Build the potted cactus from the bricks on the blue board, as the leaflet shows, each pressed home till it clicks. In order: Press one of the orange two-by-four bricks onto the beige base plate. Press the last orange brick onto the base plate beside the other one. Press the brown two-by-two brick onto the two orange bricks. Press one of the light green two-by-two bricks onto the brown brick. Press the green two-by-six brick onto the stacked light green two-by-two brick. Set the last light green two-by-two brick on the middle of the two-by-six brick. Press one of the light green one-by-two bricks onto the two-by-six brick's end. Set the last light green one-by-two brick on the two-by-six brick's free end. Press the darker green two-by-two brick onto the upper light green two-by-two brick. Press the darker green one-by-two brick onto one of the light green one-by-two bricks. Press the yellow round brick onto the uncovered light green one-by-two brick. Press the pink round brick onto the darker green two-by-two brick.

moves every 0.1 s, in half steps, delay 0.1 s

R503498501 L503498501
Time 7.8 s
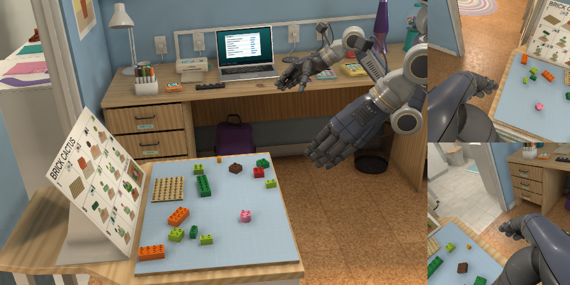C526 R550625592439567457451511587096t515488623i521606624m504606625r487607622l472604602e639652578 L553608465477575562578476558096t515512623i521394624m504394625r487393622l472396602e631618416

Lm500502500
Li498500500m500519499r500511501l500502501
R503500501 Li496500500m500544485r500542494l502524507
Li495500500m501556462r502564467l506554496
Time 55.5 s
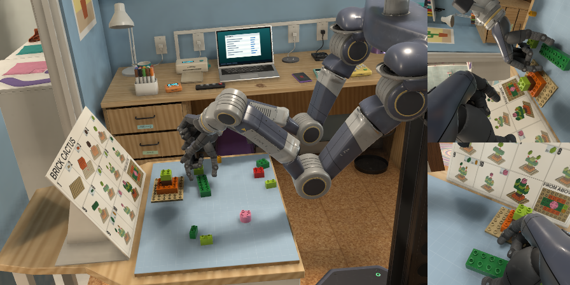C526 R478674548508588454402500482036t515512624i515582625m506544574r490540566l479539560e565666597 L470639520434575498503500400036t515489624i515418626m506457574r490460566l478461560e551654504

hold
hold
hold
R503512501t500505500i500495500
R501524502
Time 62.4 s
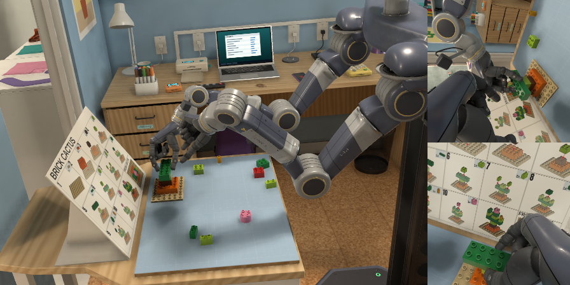C526 R450665549502588452400500496020t515522624i515568625m507545563r490543556l478542551e545650593 L469639520434575498503500400036t515489624i515418626m506457574r490460566l478461560e551654504

R519458551t500491500i500511500m500499509r500498506l501499504 L505518536
R526472575r500499504l501498504 L509530558499498498500
R532484588m500500505r500500503l501499504 L510542575
R532490593r500500502l501499504 L510550587
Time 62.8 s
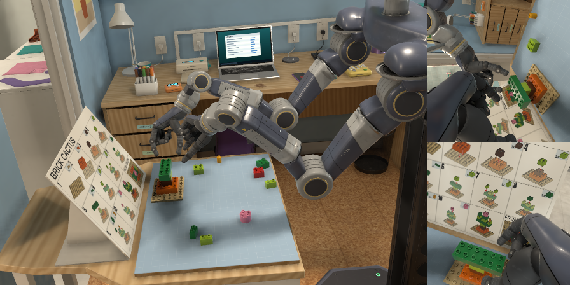C526 R453657560501588452400500497035t515512625i515581625m507543571r490540561l478540555e546651597 L470643527434575497504499400036t515489624i515418626m506457574r490460566l478461560e554656506

R532494593r500500502l500501503 L509554590
R532496593t500501500r500500502l500500502 L511556592502498499500
R531496591r500500502 L511554592
R530500582r500500502 L509554590
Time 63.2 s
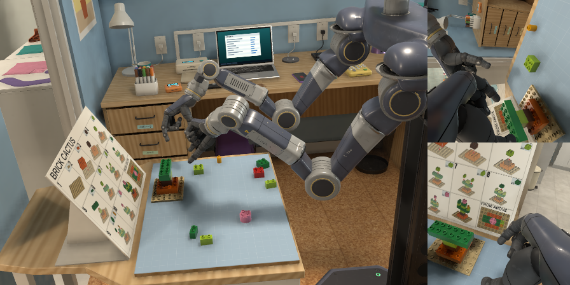C526 R460655581501588452400500497036t515511624i515581625m507543574r490540563l479539559e549655605 L472655547435576496505500400036t515489624i515418626m506457574r490460566l478461560e562661511

R526504571r500500502 L510556587500500500500
R518510550 L511554580502500499500
R511512526 L510548567
R505508509 L507538543
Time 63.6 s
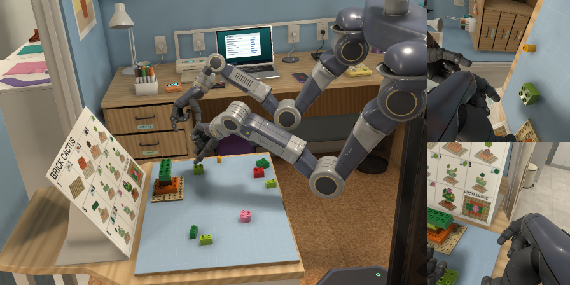C526 R465657597502587452400500496036t515512624i515581625m507543574r490540566l479539559e552658611 L474669569436577496505500400036t515489624i515418626m506457574r490460566l478461560e567664516

L503528521500500500500
L502514508
L503504501
hold
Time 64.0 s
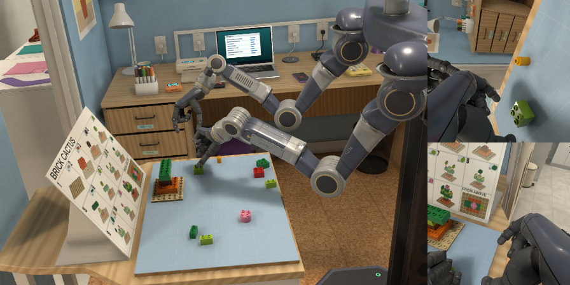C526 R466658598502587452400500496036t515512624i515581625m507543574r490540566l479539559e553658611 L474675574436577496506500400036t515489624i515418626m506457574r490460566l478461560e568664517

hold
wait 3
R502498496 L501498497
hold
hold
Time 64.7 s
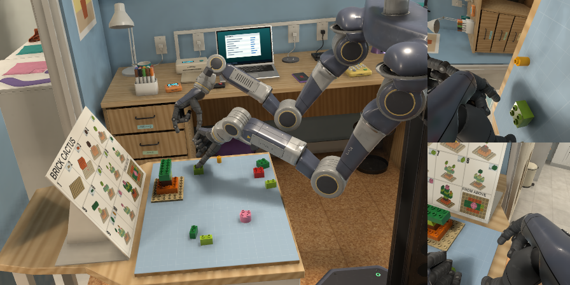C526 R466658598502587452400500496036t515512624i515581625m507543574r490540566l479539559e552658611 L474675573436577496505500400036t515489624i515418626m506457574r490460566l478461560e568664517

L503498498
Le502498508
hold
hold
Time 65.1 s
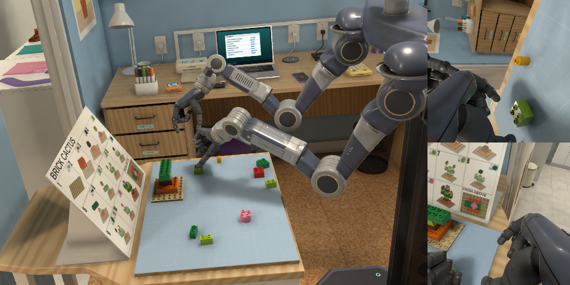C526 R466658597502588452400500496036t515512624i515581625m507543574r490540566l479539559e553658610 L474675573436577496505500400036t515489624i515418626m506457574r490460566l478461560e569664518

L501512497t500495501i500505500
L499524498
L502528499t500495500i500505500
L502528499t500496500i500505500
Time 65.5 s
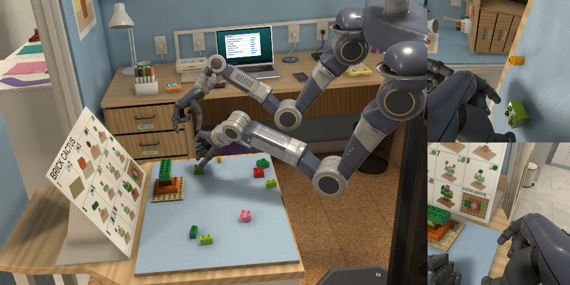C526 R466658597502588452400500496036t515512624i515581625m507543574r490540566l479539559e553658611 L474678573436577496506500400030t515485625i515422626m506457574r490460566l478461560e569664517

L502520499t500496500i500505500
L502512499t500496500i500505500
Lt500496500i500506500
Lt500495500i500506500
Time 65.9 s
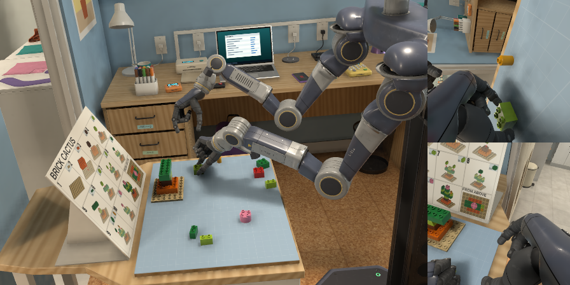C526 R466658597502588452400500496036t515512624i515581625m507543574r490540566l479539559e553658611 L474683573436577496506500400023t515480625i515428626m506457574r490460566l478461560e570665517

Lt500495500i500506500
Lt500495500i500506500
Lt500499500i500502500
Lt500495499i500505499r500500499
L503496498t500491498i501509497m500500497r500500497l501499498
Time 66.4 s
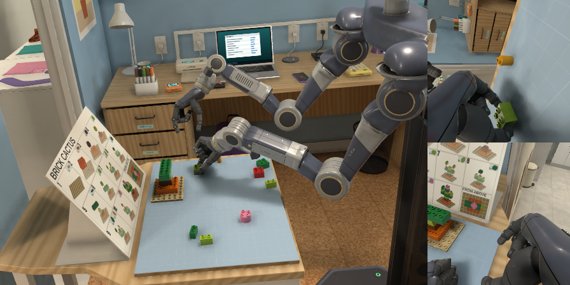C526 R466658597502588452400500496036t515512624i515581625m507543574r490540566l479539559e553658610 L474683573436577496506500400017t515477625i515433626m506457574r490460566l478461560e570665517

L501480497t501488497i502512496
L496460493m500500497r500500497l501499497
L485440479t501487497i502512497m500500497r500500497l501500497
R505498497 L472430465i501512497m500500497
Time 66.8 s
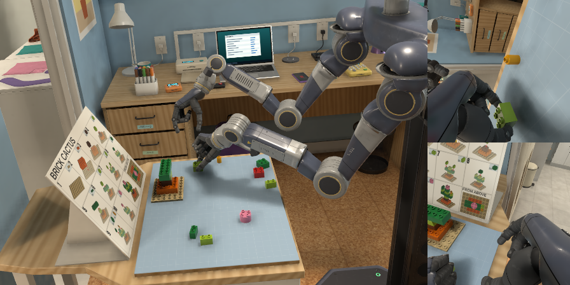C526 R466658597502588452400500496036t515512624i515581625m507543574r490540566l479539559e553658610 L473678573436577496505500400016t515476624i516434625m506457571r490460563l479460557e569664517

R515500486 L459426455502502499500m500500497r500500497l500500498
R530504473503498501500 L451430445
R550506459503494501500 L447434439m500500497r500500497l500500498
R566510447503494501500 L446442437500502500500
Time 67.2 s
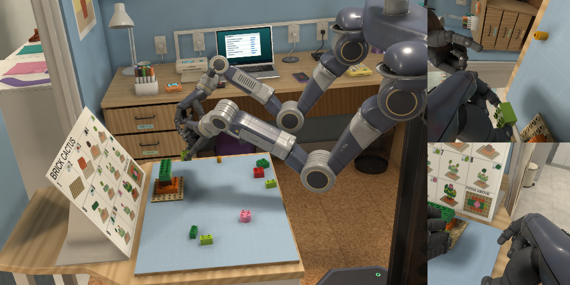C526 R469658595502588452400500496036t515512624i515581625m507543574r490540566l479539559e555660609 L465663564436577497505500400015t515476624i515434625m506457568r490460560l479460555e559658517

R574514437504494500500 L448466440m500500497r500499497l500499498
R577514433504492500500 L455492448
R579514434502492499500 L472514468m500499498l500499498
R579516434502492499500 L490524487
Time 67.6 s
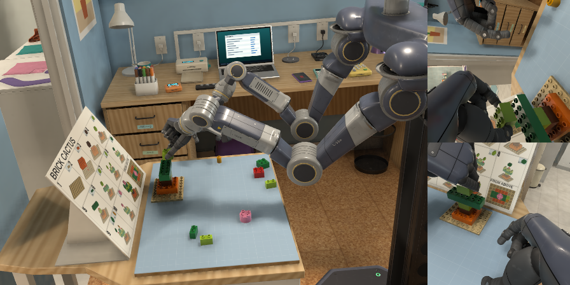C526 R486662580504589455400499490036t515512624i515581625m507543574r490540566l479539559e570669604 L452656550436577498504500400015t515476624i515434625m506456564r490459557l478459552e549650513

R579516434504492500500 L501518497m500499498r499499499l500499499
R580516436504492500500
R578516435503492501500
R578516435503492501500
